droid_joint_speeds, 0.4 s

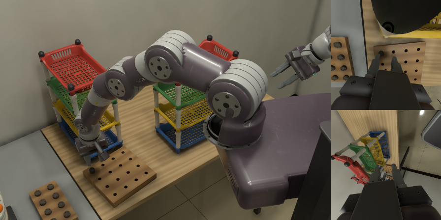R joints 3 -6 72 96 96 31 -33, 391 -88 346, 32 50 -80, -78 -34 -53, 35. L joints 49 77 38 33 16 24 -46, 398 544 87, 18 4 -98, 28 -96 1, 34. Torso joints 942. Base. Camera -505 431 1037, 76 -12 -64, -17 -98 -2

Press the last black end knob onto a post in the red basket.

[0.00, 0.00, 0.00, 0.00, 0.00, 0.00, 0.00, 0.63, 0.05, 0.21, -0.14, -0.12, -0.04, 0.06, 0.00, 0.64, 0.000, 0.000, 0.000, 0.000]
